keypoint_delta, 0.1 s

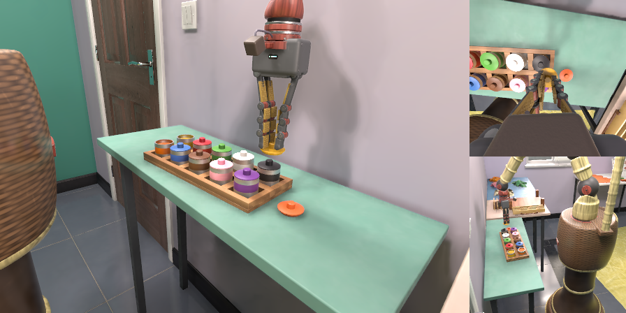R 81 151 514, 0 100 -1, 79 0 -61, 14. Camera 275, 1 35 94, 100 -4 0

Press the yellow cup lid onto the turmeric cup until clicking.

R463500539503500499496500504
